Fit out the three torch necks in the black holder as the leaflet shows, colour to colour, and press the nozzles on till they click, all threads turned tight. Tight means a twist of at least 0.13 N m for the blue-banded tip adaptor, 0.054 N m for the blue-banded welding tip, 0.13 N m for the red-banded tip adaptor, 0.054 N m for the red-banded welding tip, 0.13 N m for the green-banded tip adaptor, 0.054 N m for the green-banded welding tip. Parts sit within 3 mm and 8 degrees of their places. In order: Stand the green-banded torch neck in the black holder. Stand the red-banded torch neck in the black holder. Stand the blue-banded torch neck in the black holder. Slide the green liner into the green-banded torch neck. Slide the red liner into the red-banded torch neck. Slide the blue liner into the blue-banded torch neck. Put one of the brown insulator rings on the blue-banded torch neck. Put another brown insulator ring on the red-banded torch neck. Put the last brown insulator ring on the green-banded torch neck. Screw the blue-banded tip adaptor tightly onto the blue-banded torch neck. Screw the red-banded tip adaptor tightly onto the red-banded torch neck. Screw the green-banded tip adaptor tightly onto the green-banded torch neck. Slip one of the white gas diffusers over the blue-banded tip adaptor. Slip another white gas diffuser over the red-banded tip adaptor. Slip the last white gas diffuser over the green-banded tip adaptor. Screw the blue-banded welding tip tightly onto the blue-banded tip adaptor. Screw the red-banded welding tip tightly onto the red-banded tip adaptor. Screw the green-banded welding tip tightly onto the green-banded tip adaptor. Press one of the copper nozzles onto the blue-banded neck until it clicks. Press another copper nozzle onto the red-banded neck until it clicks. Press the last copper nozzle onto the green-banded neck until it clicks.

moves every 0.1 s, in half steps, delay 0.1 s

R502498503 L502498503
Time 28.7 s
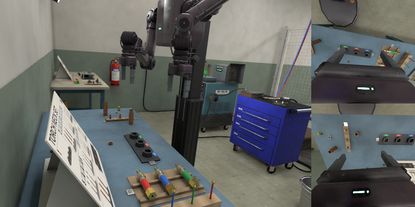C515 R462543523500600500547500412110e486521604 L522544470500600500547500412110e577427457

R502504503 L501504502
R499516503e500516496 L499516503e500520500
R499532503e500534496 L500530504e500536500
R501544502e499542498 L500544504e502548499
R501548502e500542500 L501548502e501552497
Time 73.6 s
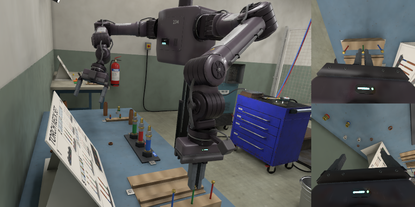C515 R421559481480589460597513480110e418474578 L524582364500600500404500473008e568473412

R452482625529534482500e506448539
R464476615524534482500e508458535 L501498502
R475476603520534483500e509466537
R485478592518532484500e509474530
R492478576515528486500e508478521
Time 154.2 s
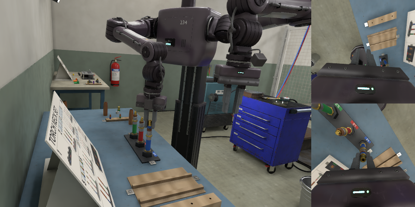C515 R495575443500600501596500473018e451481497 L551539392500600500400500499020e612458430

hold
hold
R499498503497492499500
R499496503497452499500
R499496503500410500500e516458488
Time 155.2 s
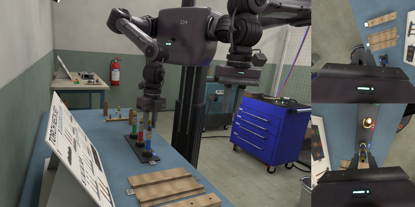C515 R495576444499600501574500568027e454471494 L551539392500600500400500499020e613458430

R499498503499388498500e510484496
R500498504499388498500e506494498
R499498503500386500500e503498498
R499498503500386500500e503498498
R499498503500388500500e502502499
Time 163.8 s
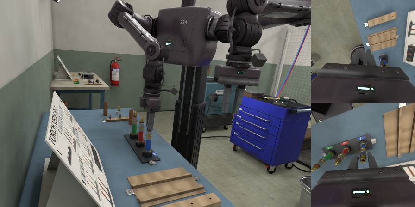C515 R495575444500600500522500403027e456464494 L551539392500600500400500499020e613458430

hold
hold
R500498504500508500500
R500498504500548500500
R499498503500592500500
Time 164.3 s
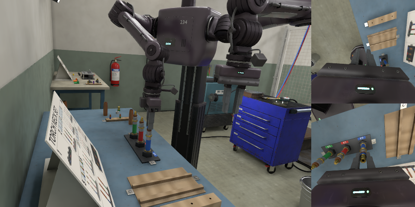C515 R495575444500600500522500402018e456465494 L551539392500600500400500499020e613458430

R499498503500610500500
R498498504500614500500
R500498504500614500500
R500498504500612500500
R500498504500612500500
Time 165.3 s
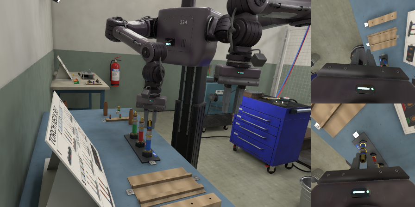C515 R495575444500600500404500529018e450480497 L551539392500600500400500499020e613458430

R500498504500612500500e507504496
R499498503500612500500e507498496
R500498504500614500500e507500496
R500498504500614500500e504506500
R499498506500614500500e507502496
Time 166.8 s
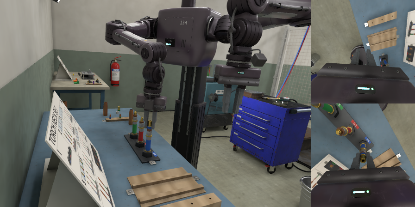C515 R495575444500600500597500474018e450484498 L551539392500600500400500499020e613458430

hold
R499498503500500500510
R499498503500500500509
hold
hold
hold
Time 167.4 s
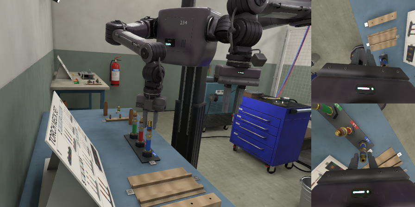C515 R495575444500600500596500473027e450484498 L551539392500600500400500499020e613458430

hold
R500498504500474500500
R500498504500428500500
R499498503500396500500e507468493
R499498503499388498500
R499498503500388500500
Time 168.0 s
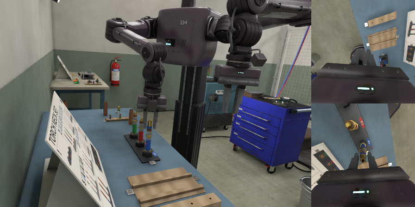C515 R495575444500600500595500531027e451478497 L551539392500600500400500499020e613458430

R499500503500388500500e515464490
R499498503500386500500
R500498504500386500500
R499498503500388500500
R499498503500388500500
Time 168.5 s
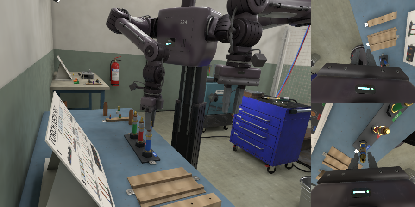C515 R495575444500600501528500596027e453471495 L551539392500600500400500499020e613458430

R499498503499386498500e516478495
R499498503499386498500e506496498
R499498503500388500500e503500498
R500498504500388500500e503502498
R499498503500386500500e503500498
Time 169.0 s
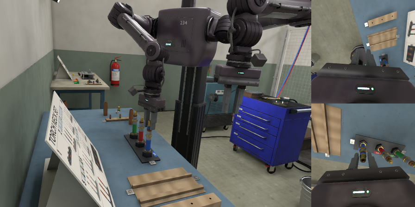C515 R495575444500600500428500569027e455466494 L551539392500600500400500499020e613458430

R499500503500386500500e503502498
R499498503500386500500e502506499
R499498503500386500500e502508499
R500498504499388498500e502498499
R499498503499388498500e508494497
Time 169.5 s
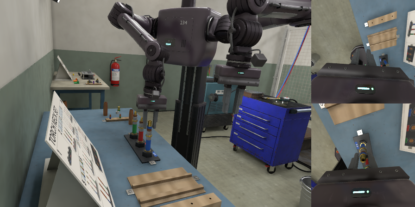C515 R494575444499600500405500468027e455466494 L551539392500600500400500499020e613458430

R499500503500386500500e503500498
R502500503500386500500e503504498
R499498503500386500500e502504499
R499498503500388500500e503498498
R499498503500414500473
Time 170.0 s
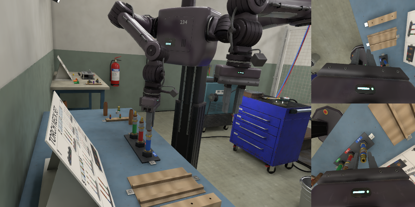C515 R495575444500600500485500401027e456465494 L551539392500600500400500499020e613458430

R499498503500458500500
hold
hold
hold
hold
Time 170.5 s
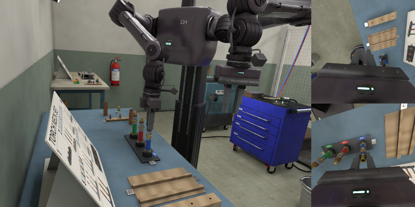C515 R495575444500600500524500403019e457464493 L551539392500600500400500499020e613458430

R500498504500526500500
R500498504500572500500
R499498503500604500500
R499498503500612500500
R499498503500614500500
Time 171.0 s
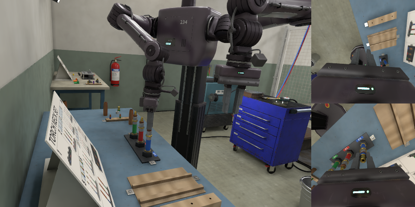C515 R495575444500600500477500403018e454468494 L551539392500600500400500499020e613458430

R500498504498614501500
R500498504498612501500
R500498504500612500500
R499498503500614500500
R499498503499614498500e498518504
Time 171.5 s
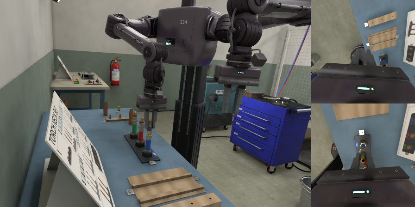C515 R495575444499600500403499475018e451478496 L551539392500600500400500499020e613458430

R498498504499612498500e500506500
R500498504500612500500e507500496
R500498504500614500500e507500496
R500498504500614500500e507502496
R500498504500612500500e507500496
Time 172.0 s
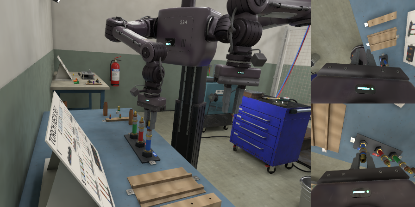C515 R495575444500600500433500574018e450481497 L551539392500600500400500499020e613458430

R499498503500614500500e508502495
R499498503500614500500e508504495
R500498504500612500500e507498496
R500498504500614500500e507502496
R500498504502614499500e508504495
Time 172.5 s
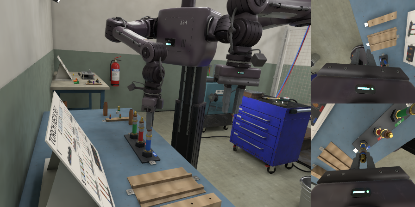C515 R495575444500600500535500594018e450481497 L551539392500600500400500499020e613458430

R499498503502614499500e508496495
R500498504500614500500e507502496
R500498504500612500500e505504497
R499498503500612500500
R499498503500588500500
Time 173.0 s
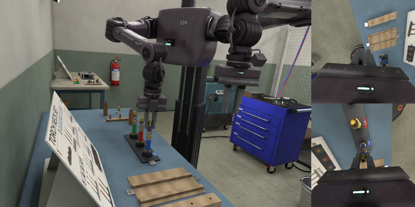C515 R495575444500600500599500513018e450481497 L551539392500600500400500499020e613458430

R500498504499542498500
hold
R499498503
R499498503500500500500
hold
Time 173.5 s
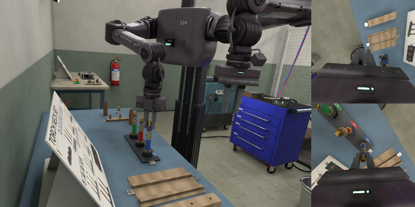C515 R495575444500600500596500473018e450484498 L551539392500600500400500499020e613458430

hold
R499498503500500500510
R499498503500500500509
hold
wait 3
R500498504500474500500e505488497
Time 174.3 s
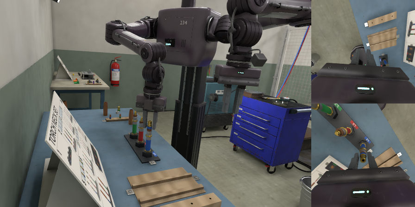C515 R495575444500600500596500473027e450484498 L551539392500600500400500499020e613458430

R500498504500428500500
R499500503500396500500
R499500503500386500500e511466491
R499498503499386498500
R499498503500388500500
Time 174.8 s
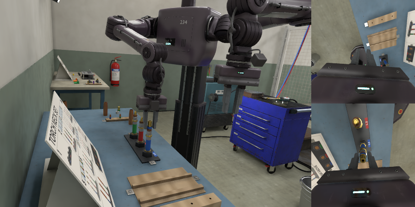C515 R495576444500600501591500541027e451478496 L551539392500600500400500499020e613458430

R500498504500388500500e519464488
R500498504500386500500
R499498503500388500500
R499498503500388500500
R498498504499386498500e508486497
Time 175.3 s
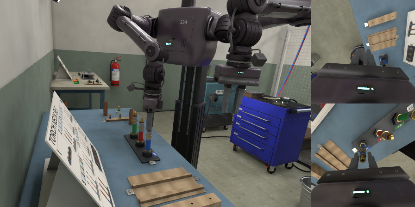C515 R495576444500600501506499600027e455468494 L551539392500600500400500499020e613458430

R499498503499386498500e500500500
R499498503500388500500e503502498
R499498503500388500500e503504498
R499498503500388500500e503502498
R499500503500386500500e503502498
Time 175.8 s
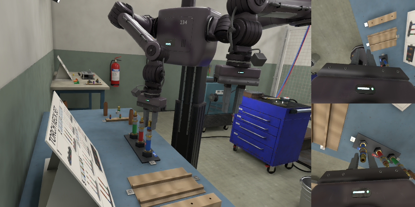C515 R495575444500600500415500552027e456466494 L550539392500600500400500499020e613458430

R499498503500386500500e503500498
R499498503499388498500e500504500
R499498503499386498500e500504500
R500498504500386500500e502506499
R500498504500388500500e503500498
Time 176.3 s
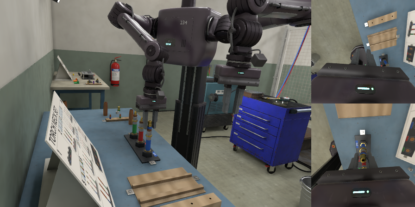C515 R494576444500600500414500448027e455466494 L551539392500600500400500499020e613458430

R499500503500388500500e505496497
R499498503500386500500e503502498
R500500504500386500500e502510499
R499500503500412500473
R499498503500458500500
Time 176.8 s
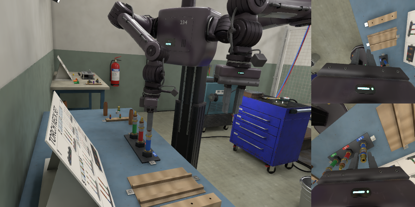C515 R495576444500600500506500400027e455466494 L551539392500600500400500499020e613458430

hold
hold
hold
hold
R499498503499526498500
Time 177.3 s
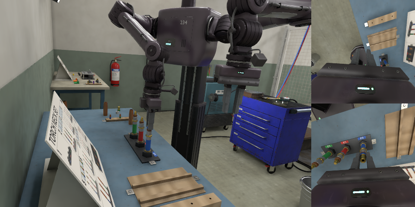C515 R495576444500600500524500403018e456465494 L551539392500600500400500499020e613458430

R499498503499572498500
R499498503500604500500
R499498503500612500500
R499498503500614500500
R500498504500614500500
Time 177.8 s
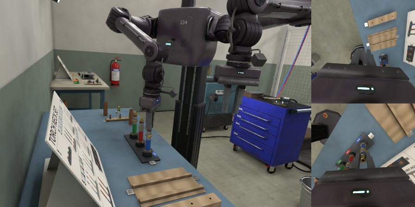C515 R495576444500600500457500410018e453471495 L551539392500600500400500499020e613458430

R500498504500612500500
R500498504500612500500
R500498504500614500500e503522501
R499498503500614500500
R499498503500614500500e504508500
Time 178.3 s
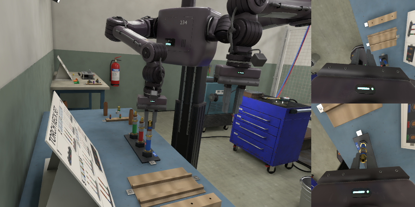C515 R495576444500600500400500497018e450480497 L551539392500600500400500499020e613458430

R500498504500612500500e505492497
R500498504500612500500e505496497
R500498504501614502500e508504497
R500498504500614500500e507502496
R500498504500612500500e507498496
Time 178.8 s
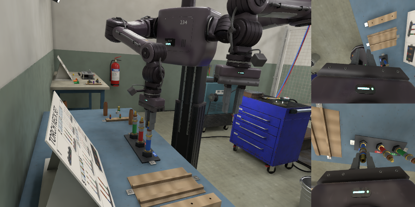C515 R495576444500600500451500587018e450481497 L551539392500600500400500499020e613458430

R499498503500612500500e508500495
R499498503500614500500e508504495
R500498504500614500500e507500496
R499498506500614500500e505500497
R500498504500614500500e503504501
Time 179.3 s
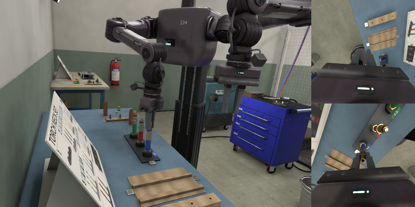C515 R495576444500600500554500584018e450481497 L551539392500600500400500499020e613458430

R499498503500614500500e507498496
R499498503502614499500e504504500
R500498504499614498500e502506499
R500498504500590500500
R499498503500544500500
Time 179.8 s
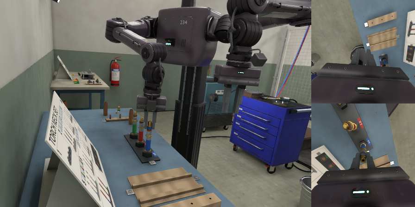C515 R495576444500600500600500492019e450481497 L551539392500600500400500499020e613458430

hold
hold
R499498503500500500510
R499498503500500500509
hold
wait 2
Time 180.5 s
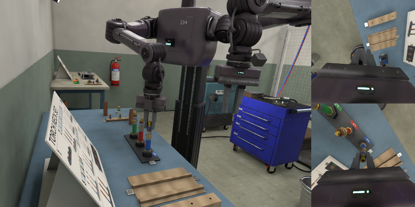C515 R495576444500600501596500473018e450482497 L551539392500600500400500499020e613458430

hold
hold
hold
R500474504
R500448504500500500511e496460498
R494436506499496498500e492434495
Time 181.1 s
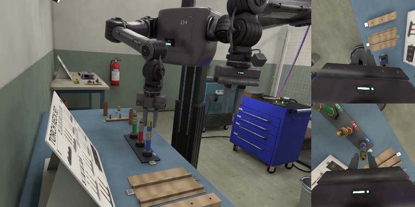C515 R495572444500600501596500473027e450481497 L551539392500600500400500499020e613458430

R483436511500490500500e486424504 Le495502496
R454450524500484500500e470436519
R425470535500480500500e445458537
R401494546500476500500e432476553
R388512552500472500500e431486560
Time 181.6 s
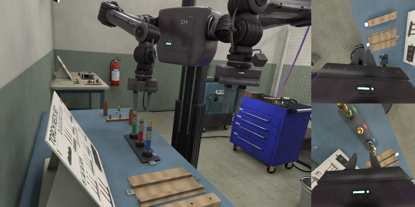C515 R483559449500600500599500487038e441465502 L551539392500600500400500499020e613458430

R386524556500470500500e435496565
R387526553500470500500e442500565
R388530555500470500500e449512565
R388530555500470500500e455508567
R386530556500470500500
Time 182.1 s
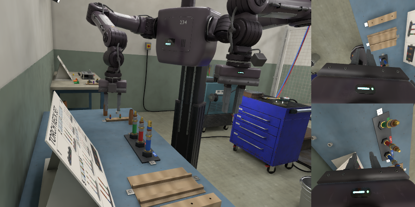C515 R451567464500600500599500515038e423463522 L551539392500600500400500499020e613459430

R385528554500470500500
R385528554500470500500
R385528554501470502500
R387528553499470503500
R388530555498470501500e485524547
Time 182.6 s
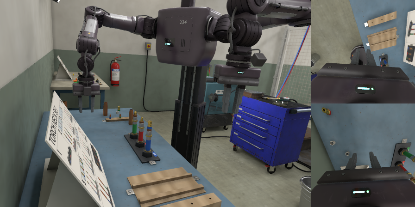C515 R419575479500600501590500543038e414464539 L550539392500600500400500499020e613459430

R388530555500470500500e486534542
R388532555500470500500e491532527
R393534551500472500500e497534514
R401536546498472501500e498538504
R421538536498476501500e504538495
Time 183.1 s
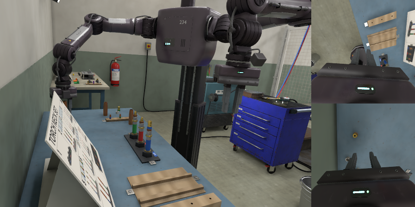C515 R388585493501600500575499566038e412472550 L550539392500600500400500499020e613458430

R444538528501482502500e508540486
R472534515501488502500e508530479
R490526506498492501500
R499512503
hold
